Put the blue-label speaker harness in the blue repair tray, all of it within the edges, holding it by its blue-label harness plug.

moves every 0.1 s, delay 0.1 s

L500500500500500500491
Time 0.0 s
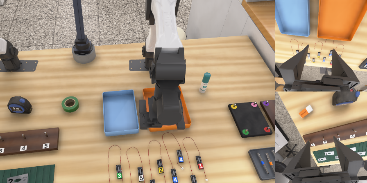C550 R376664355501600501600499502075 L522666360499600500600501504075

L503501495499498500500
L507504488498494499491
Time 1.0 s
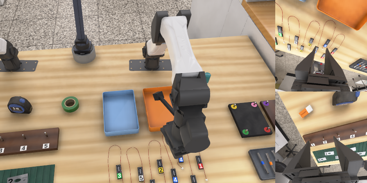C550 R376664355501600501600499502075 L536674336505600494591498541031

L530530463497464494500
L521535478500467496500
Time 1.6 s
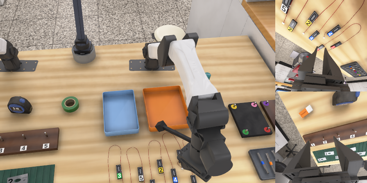C550 R376664355501600501600499502075 L543682326512599491573498569022

hold
L505514497
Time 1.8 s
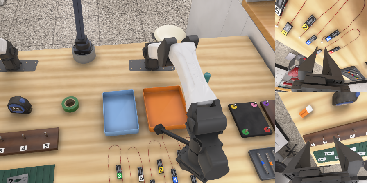C550 R376664355501600501600499502075 L543685327512599494571496570022

L505509496499497499500
hold
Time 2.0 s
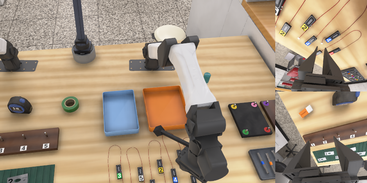C550 R376664355501600501600499502075 L543686326512599493571496571022

hold
hold
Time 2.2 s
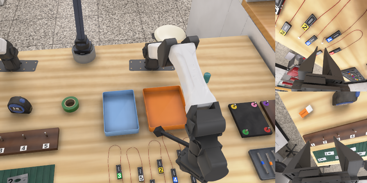C550 R376664355501600501600499502075 L543686326512599492571497571022

L504507500
L504512500501497499500
L504518501501496499500
L505523501502495500500
L505526503503495500500
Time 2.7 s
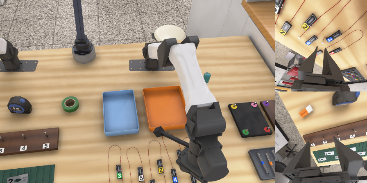C550 R376664355501600501600499502075 L543687326512599492570497571022

L505524502
L506523501
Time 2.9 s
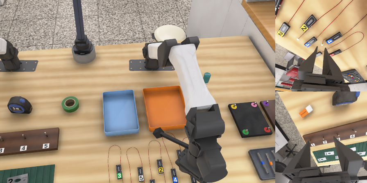C550 R376664355501600501600499502075 L543689326512599493569497572022

L505522501
L505519501
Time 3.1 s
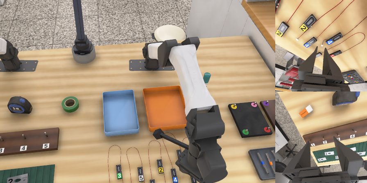C550 R376664355501600501600499502075 L543690326512599493569497572022

hold
hold
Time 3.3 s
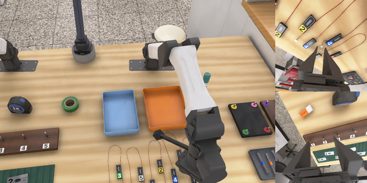C550 R376664355501600501600499502075 L543691326512599493569497573022

hold
L504514502502497500484
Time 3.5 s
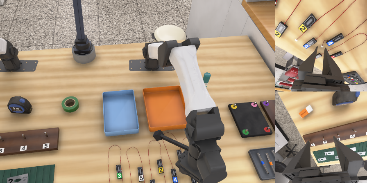C550 R376664355501600501600499502075 L543691326512599493569497573022

L504514503
hold
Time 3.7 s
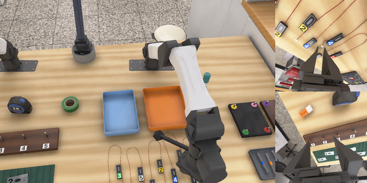C550 R376664355501600501600499502075 L543691326512599493569497573002

hold
hold
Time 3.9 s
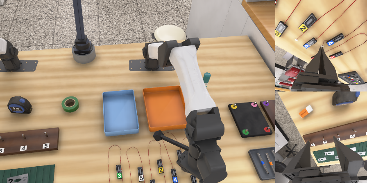C550 R376664355501600501600499502075 L543691326512599493568497573002

hold
L504514503503498499517
hold
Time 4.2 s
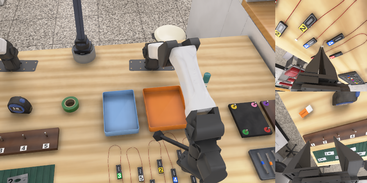C550 R376664355501600501600499502075 L543691326512599493568497573002

L505514504503498499500
hold
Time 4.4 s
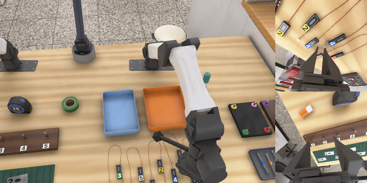C550 R376664355501600501600499502075 L543691325511599491568499573019

L507515508505498498500
L508516511506498498500
L508518513
L508519514507498499500
L508519515
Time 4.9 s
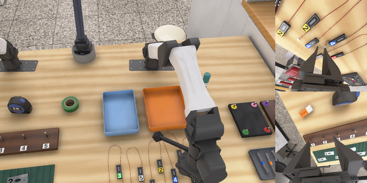C550 R376664355501600501600499502075 L543691325511599491568499573019

L508519515508498499500
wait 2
L506512510506498500500
L504505506504497501500
L504501507504496502500
L505498508504494503503
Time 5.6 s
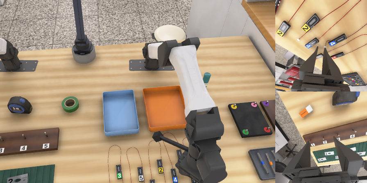C550 R376664355501600501600499502075 L543691325511599491568499574019

L505498510505493504503
L504499511506492504500
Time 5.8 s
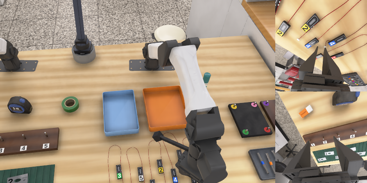C550 R376664355501600501600499502075 L543690325510599492567499574022

L503501509506492504500
L500503508505493504500
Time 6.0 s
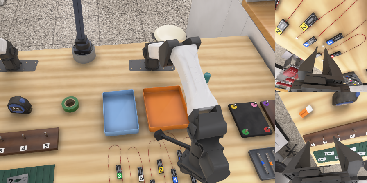C550 R376664355501600501600499502075 L544689326510599493565499576022

hold
hold
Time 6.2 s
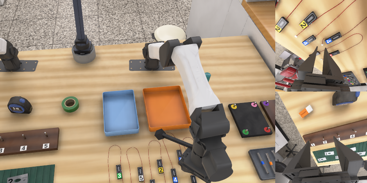C550 R376664355501600501600499502075 L544688327509599495563498577022

hold
L500506503503497503500
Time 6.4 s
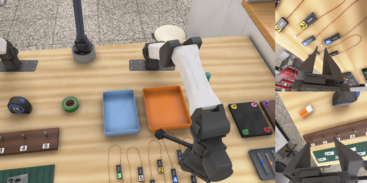C550 R376664355501600501600499502075 L544688328509600496562498578022

hold
hold
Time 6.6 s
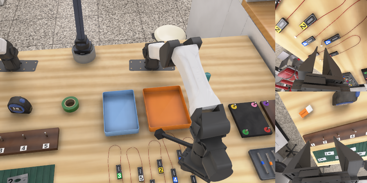C550 R376664355501600501600499502075 L544688328508600496562498578022

hold
hold
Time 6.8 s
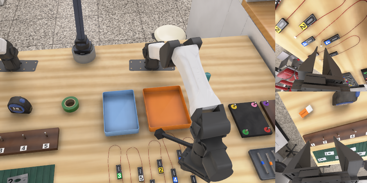C550 R376664355501600501600499502075 L544689328508600497562498578022

L500506501
hold
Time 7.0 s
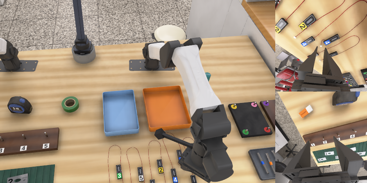C550 R376664355501600501600499502075 L544689328508600497562497579022

hold
L500510499501497502496
L500513497501496502500
L501516496501495502500
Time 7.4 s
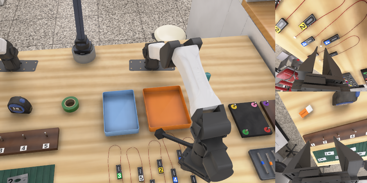C550 R376664355501600501600499502075 L544689328508600497562498579018

L501517494
L501517494
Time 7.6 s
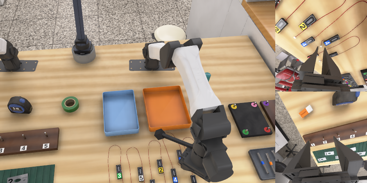C550 R376664355501600501600499502075 L544690328507600498561497579018

L501515494500496501500
hold
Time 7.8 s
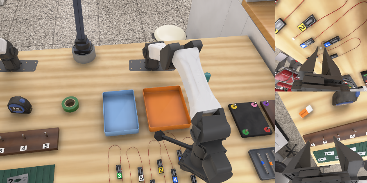C550 R376664355501600501600499502075 L544691328507600499560496580018

hold
L501510494499497501500
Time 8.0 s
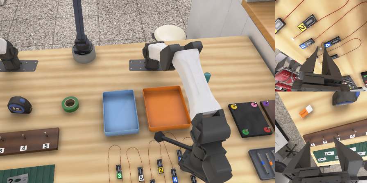C550 R376664355501600501600499502075 L544691328507600499560496580018

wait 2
L501510494499498501488
hold
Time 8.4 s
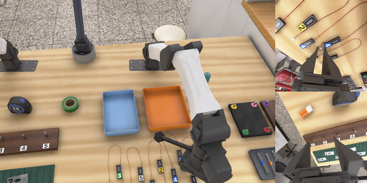C550 R376664355501600501600499502075 L544691328507600499559496580010

L501510494
hold
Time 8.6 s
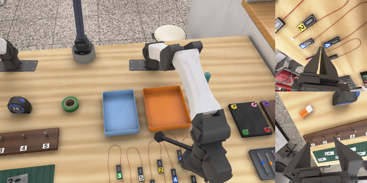C550 R376664355501600501600499502075 L544691328507600500559496580006

hold
L501510494499498501497
hold
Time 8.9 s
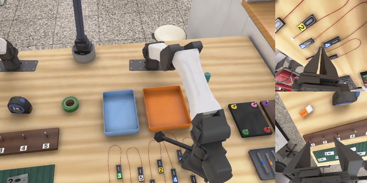C550 R376664355501600501600499502075 L544691328507600500559496580006

hold
L501499496495497501505
L500485498491497501500
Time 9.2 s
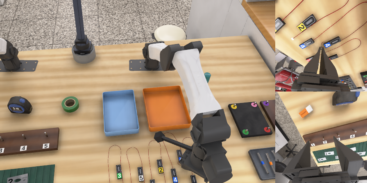C550 R376664355501600501600499502075 L544691328507600499559496580006

L499463498484501500500
L497440497478506499500
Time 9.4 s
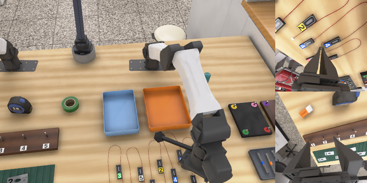C550 R376664355501600501600499502075 L544690327508600496559499581006

L493417493472514496500
L490397482464524493500
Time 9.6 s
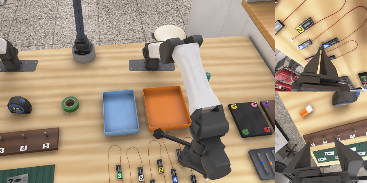C550 R376664355501600501600499502075 L543687330507599493560501580006

L486385474459532488500
L483384473458539484500
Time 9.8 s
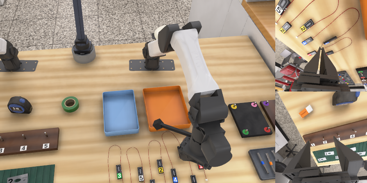C550 R376664355501600501600499502075 L542674329509597478565511575006

L479390475460543480500
L477396478463543476500
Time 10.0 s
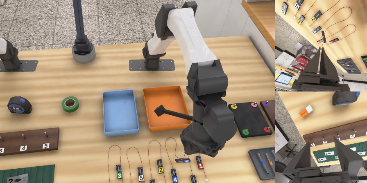C550 R376664355501600501600499502075 L541658325511590459576519562006

L482396481464540472500
L486389484463536470500
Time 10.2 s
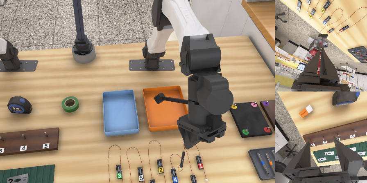C550 R376664355501600501600499502075 L538645323511582444587520545006

L490379487461530470500
L492370490460524473500
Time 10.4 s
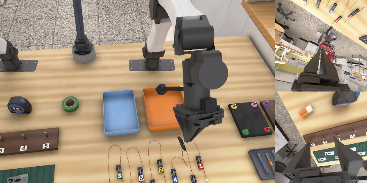C550 R376664355501600501600499502075 L536634322510573432594514530006

L490371498462518479500
L485379508466513485500
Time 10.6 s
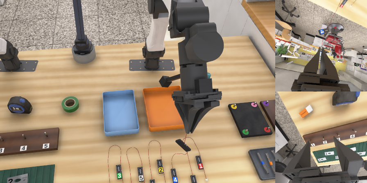C550 R376664355501600501600499502075 L535621321510561422598507518006

L478399520474511490500
L470420530484510494500
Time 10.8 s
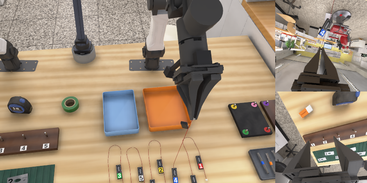C550 R376664355501600501600499502075 L534606321510548413599503513006

L464443537493511497500
L460463544501511498500
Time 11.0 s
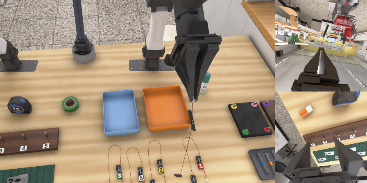C550 R376664355501600501600499502075 L531594323508539408600501509006

L459482551507512499500
L458496557510512499500
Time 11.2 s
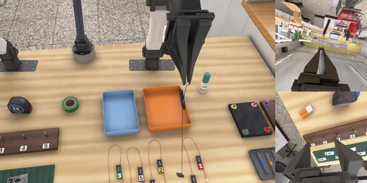C550 R376664355501600501600499502075 L526588327504537407600501504006

L459503560510513499500
L459505560508513498500
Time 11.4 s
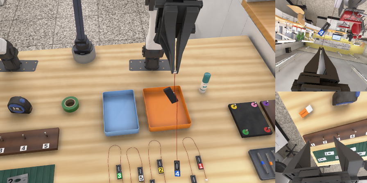C550 R376664355501600501600499502075 L520588332499540409600501499006

L459504558505514498500
L459506555504514498500
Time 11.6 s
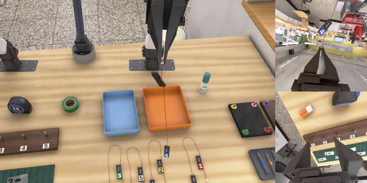C550 R376664355501600501600499502075 L515587340494542410600501494006

L460506552503514498500
L461507550503515498500
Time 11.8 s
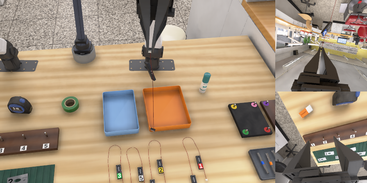C550 R376664355501600501600499502075 L509587347488543411599500487006

L463506549503515498500
L465506548503515498500
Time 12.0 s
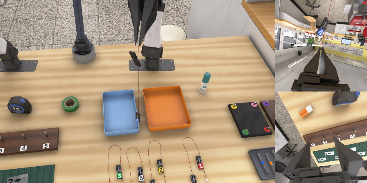C550 R376664355501600501600499502075 L503588353481544412598501480006

L469505544503513498500
L473506539502512498500
